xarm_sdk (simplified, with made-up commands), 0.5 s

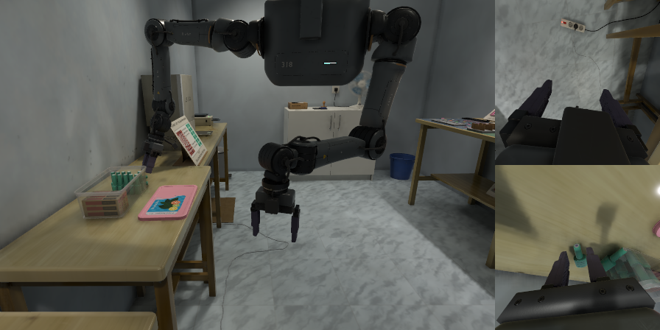R 86 -676 44, 34 -22 -91, 54 84 0, 34. L 390 -38 14, 0 0 -100, 0 -100 0, 94. Base. Camera 1043 107 408, -91 -30 -29, -31 95 -1
right.set_servo_cartesian([85.8, -676.1, 43.7, 180.0, 23.9, 147.0])
right.set_gripper_position(310)
left.set_servo_cartesian([390.4, -37.7, 13.8, 180.0, 0.0, 0.0])
left.set_gripper_position(850)
base.move(0.0, 0.0, 0.0)

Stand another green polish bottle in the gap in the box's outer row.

right.set_servo_cartesian([94.4, -681.9, 20.9, 179.9, 23.9, 147.0])
right.set_gripper_position(237)
base.move(0.0, -0.1, 0.0)
